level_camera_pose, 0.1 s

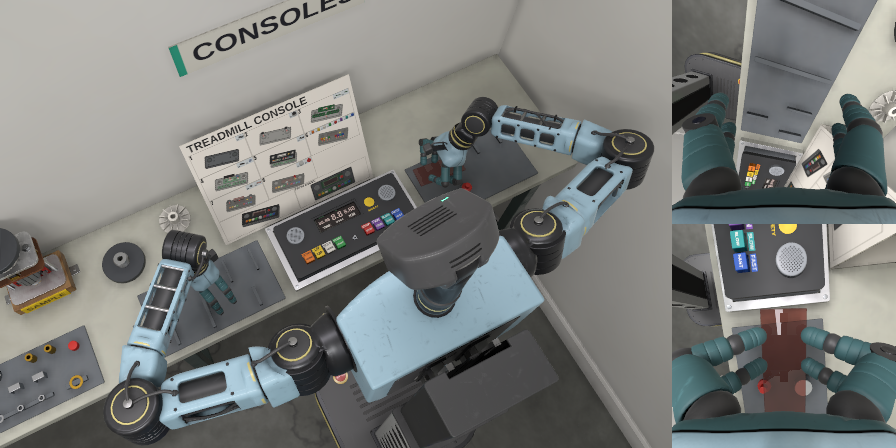R 232 1341 694, -37 92 -15, -37 0 93, 29, tips 19 -23 109, 19 23 109, -19 26 110, -19 -25 110. L -288 1304 398, 0 100 0, -68 0 73, 112, tips 19 66 131, 19 -66 131, -19 -66 131, -19 66 131. Base. Camera 1435, 0 92 38, 100 0 0
R558835423463592485463500593029t500500500i500500500m500500500r500500500 L428826349500600500432500573112t500500500i500500500m500500500r500500500 B500500500

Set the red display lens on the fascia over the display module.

R539834415463591484460500592030t500501500m500489494r500511494 Lr500499501
